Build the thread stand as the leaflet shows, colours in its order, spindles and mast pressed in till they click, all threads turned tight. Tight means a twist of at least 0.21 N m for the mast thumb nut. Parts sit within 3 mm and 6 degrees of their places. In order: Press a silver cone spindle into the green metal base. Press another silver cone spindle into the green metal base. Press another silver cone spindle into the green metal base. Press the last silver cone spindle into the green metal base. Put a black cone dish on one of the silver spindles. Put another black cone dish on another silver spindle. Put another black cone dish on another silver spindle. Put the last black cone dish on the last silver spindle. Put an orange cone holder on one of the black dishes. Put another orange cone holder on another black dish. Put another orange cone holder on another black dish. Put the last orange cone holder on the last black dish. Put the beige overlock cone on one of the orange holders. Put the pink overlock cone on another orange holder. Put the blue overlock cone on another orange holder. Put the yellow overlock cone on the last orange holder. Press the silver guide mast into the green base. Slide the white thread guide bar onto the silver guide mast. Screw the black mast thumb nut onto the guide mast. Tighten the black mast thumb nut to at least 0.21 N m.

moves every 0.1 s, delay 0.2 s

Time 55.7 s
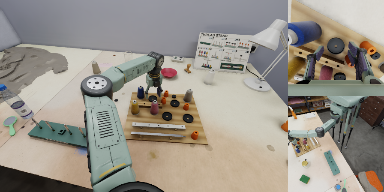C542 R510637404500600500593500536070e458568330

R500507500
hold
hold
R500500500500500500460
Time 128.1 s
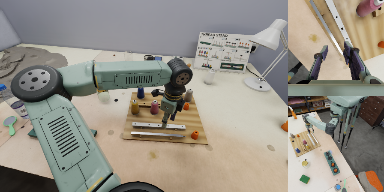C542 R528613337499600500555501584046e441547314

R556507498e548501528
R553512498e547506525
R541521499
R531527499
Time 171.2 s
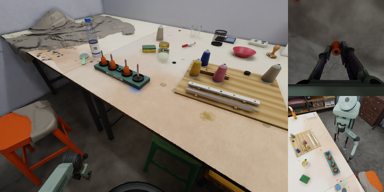C542 R406719313500600501599500488028e414617231

R507439501499500499500e491472491
R506441501499501499500e492473494
R506442501
R507440502
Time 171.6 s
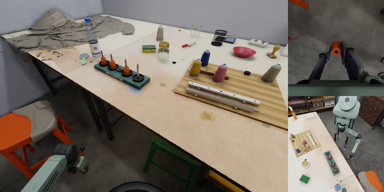C542 R409695314499600500599501487028e411606226

R507440502
R507440502e494473498
R507439501499501499500e495473499
R507441501e496474500
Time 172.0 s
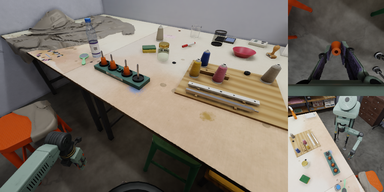C542 R412671314499600500599501486028e408594224

R507441502
R507441502
R507440502500501500500
R507441502
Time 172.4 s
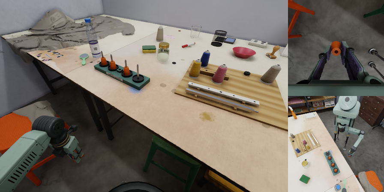C542 R415647315500600500599500485028e406583225

R507441502
R507444502
R506449501e502468505
R504461501500501499500e505464502
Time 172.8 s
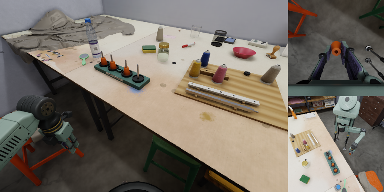C542 R417624315499600500599501484028e406571226

R503473501
R501487501
hold
R500500500
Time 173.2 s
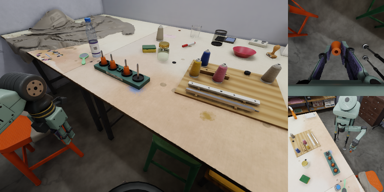C542 R419608316500600500599500483028e407560227

hold
hold
R500497500e500496500
R500492500e500491500
R500487500e500486500
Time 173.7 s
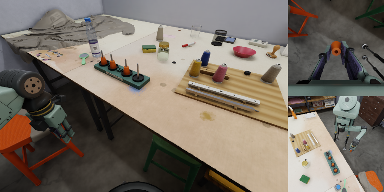C542 R419608316500600500599500483028e407560227

R500482500e500481500
R500477500e500477501
R500472500e500474501
R500470500e500473501
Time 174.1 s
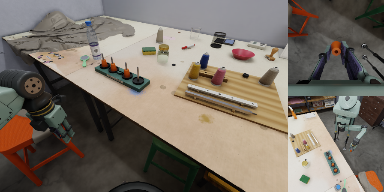C542 R419608316500600500599500483028e407559227

R500473500e500474501
R500475500e500475500
R500476500e500475500
R500476500e500476500
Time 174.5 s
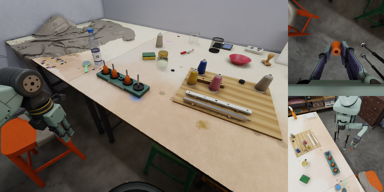C542 R419607316500600500599500483028e408558227

R500476500e500476500
R500477500e500477500
R500477500e500477500
R500478500e500478500
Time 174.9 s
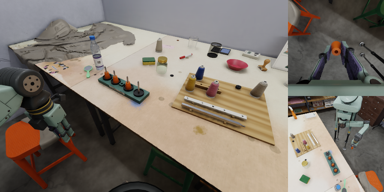C542 R419607316500600500599500483028e408558227

R500477500e500477500
R500477500e500477501
R500477500e500477500
R500477500e500477500
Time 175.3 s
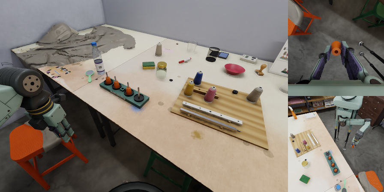C542 R419607316500600500599500483028e408558227

R500479500e500478500
R500478500e500478500
R500479500e500478500
R500481500e500479500
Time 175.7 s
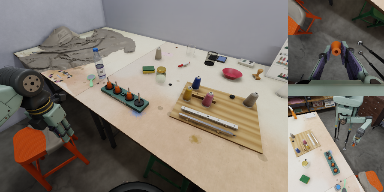C542 R419607316500600500599500483028e408558227

R500488500e499485500
R500494500
hold
hold
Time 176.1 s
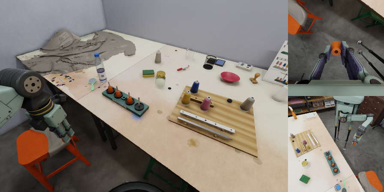C542 R419609316500600500599500483028e407560227

hold
hold
hold
B502500495
B507501483
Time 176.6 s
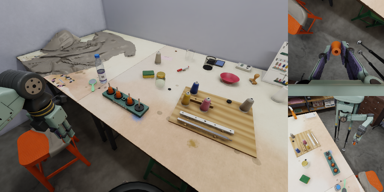C542 R419609316500600500599500483028e407560227

B514501468
B520502453
B526502441
B529502432
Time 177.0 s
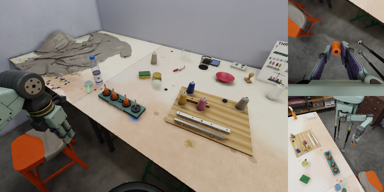C542 R419609316500600501599500483028e408560230

B531502428
B531502427
B530502428
B527502434
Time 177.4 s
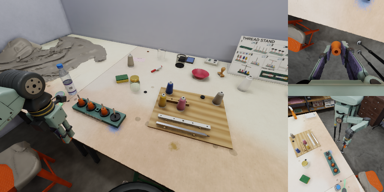C542 R419609316500600500599500483028e408560231

B524502443
B518501457
B511501473
B505500488
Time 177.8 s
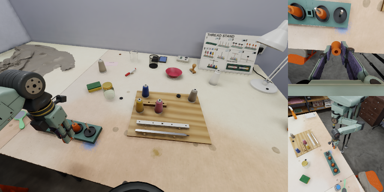C542 R419609316500600500599500483028e408560229

hold
hold
hold
hold
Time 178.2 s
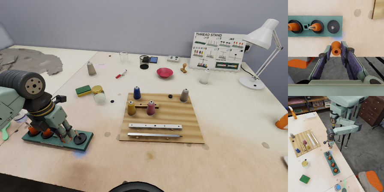C542 R419609316500600500599500483028e407560227

hold
R500498508
R500496516
R500494526
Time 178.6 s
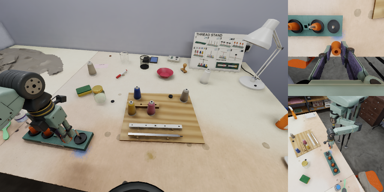C542 R419608317500600500599500483028e407560228

R499493530
R500499527
R500507519500500501500
R500512510
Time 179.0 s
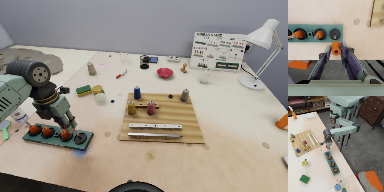C542 R419606327501600500599499483028e406558239

R500511504
R500507500
hold
hold
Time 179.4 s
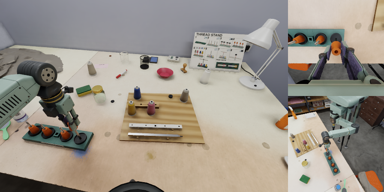C542 R419611330500600500599500483028e405560241

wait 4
R499505500500500499500
R499509500
R499512500
R500513500
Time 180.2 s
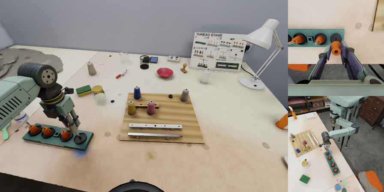C542 R418613330501600500599499484028e405561241

R500520500
R500528500
R500533500
R500535500
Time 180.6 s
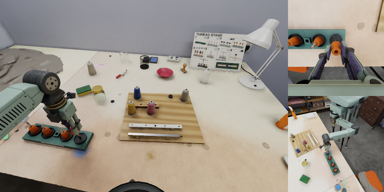C542 R418621330501600500599499483028e404565241

R500529500
R500519500
R500509500
hold
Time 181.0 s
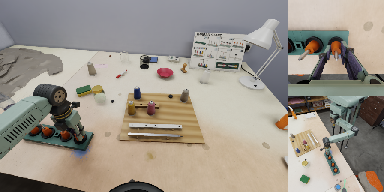C542 R418632330501600500599499483028e404570241

R500500500
hold
R500500500500500500518
hold
hold
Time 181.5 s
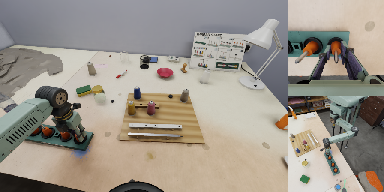C542 R418633330501600500599499483029e404571241

hold
hold
hold
hold
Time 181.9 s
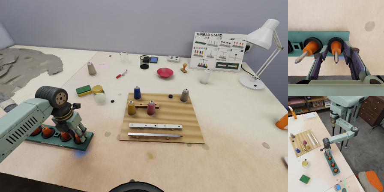C542 R418633330501600500599499483046e404571241

hold
R500489500
R500476500
R501460501
R505454502500500500516
R518456509
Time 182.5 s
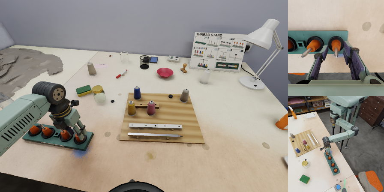C542 R419624330501600500599499483046e404566241

R532464516
R544477522
R549487524
R551494525e505494542
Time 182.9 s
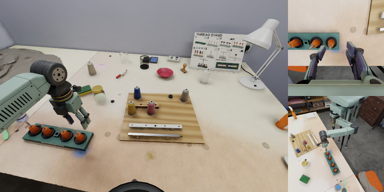C542 R430609336500600500599500483062e406557249

R552497526
R552499527
R552500526
R553500526
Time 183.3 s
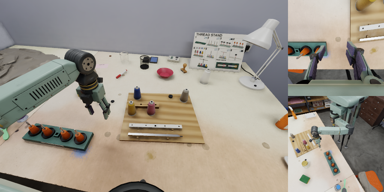C542 R451607346500600500599500483062e409554267

R552501526
R551500526
R551500526
R553500526
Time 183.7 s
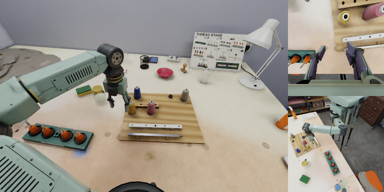C542 R472607357500600499599500483062e416551286

R553500526
R552500526
R552499526
R552499526
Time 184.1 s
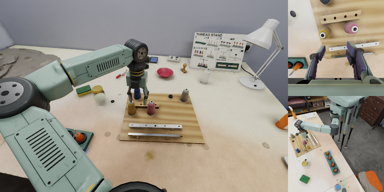C542 R493607368500600499599500483062e429550305

R551500526
R552500526
R552500526
R551500526
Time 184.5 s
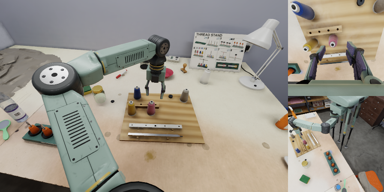C542 R515607379500600499599500483062e447550320

R551501526
R551501526
R552501526
R552502526
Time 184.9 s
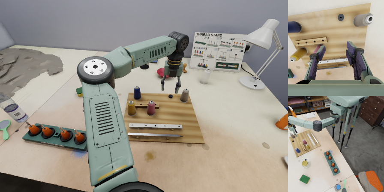C542 R536607389500600499599500483062e468552330

R549504525
R541508522
R531511517
R517514510
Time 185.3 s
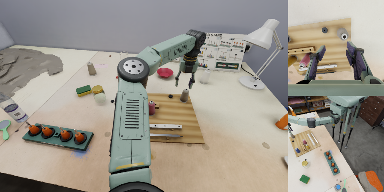C542 R556609399500600499599500483062e493556335

R506514505
R499509502
hold
hold
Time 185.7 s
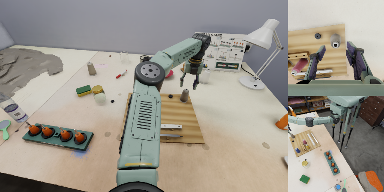C542 R560614402500600500599500483062e499559336

hold
hold
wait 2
R500508500
R500518500
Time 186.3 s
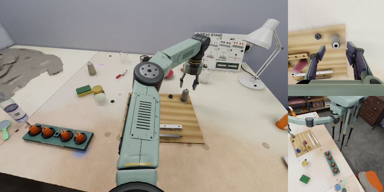C542 R560614402500600500599500483062e498559336

R500527500
R500530500500500501487
R500526500
R500518500
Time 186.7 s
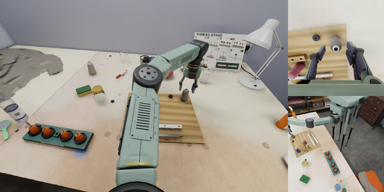C542 R560623402500600500599500483062e498563337

hold
R500502500
hold
R500500500500500499460
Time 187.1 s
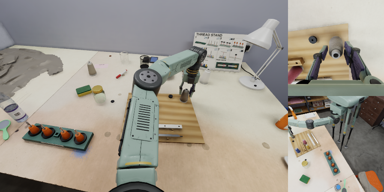C542 R560628402499600500599500483049e498565337

R500500500500500499460
R500500500500500500460
R500500500500500500460
R500500500500500500490
R500500500500500500490
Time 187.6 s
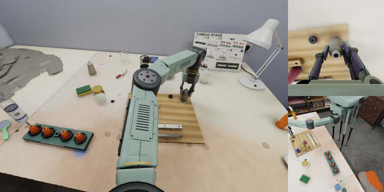C542 R560628402500600500599500483040e497565337

R500500500500500500490
hold
hold
hold
hold
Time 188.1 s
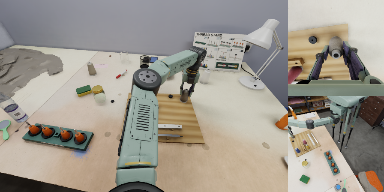C542 R560628402500600500599500483040e497565337

R500489500
R498475499
R492459498
R484452495
R472454492
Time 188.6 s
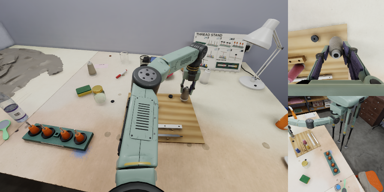C542 R559619402500600500599500483040e496561336

R461463488
R450474486
R446483484
R444492484
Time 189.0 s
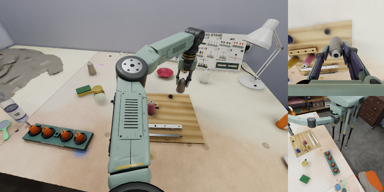C542 R545603397500600501599500483040e481551333

R444496483
R444498483
R443498483
R443499484e455501476
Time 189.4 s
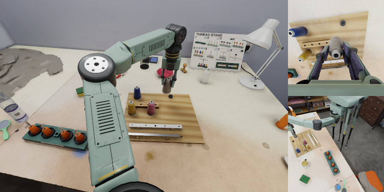C542 R522601390500600501599500483040e459548325

R442499483
R443499483
R444498483
R445498484
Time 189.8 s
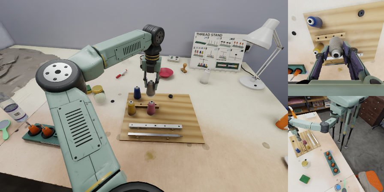C542 R499600383501600501599500483040e440548314

R445498484
R444498484
R445498484
R444498483
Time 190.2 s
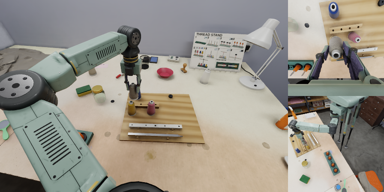C542 R476599376501600500599499483040e427548301

R444498483
R443498483
R445498484
R445498484
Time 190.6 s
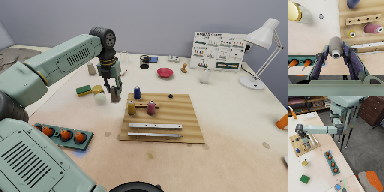C542 R453598369501600500599499483040e417549287

R443498483500500501500
R443498483
R444498484
R445498484
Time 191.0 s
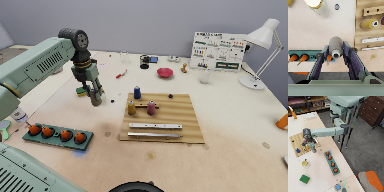C542 R430597362500600500599500483040e412551275

R444498483
R445498483
R445498484
R444498484
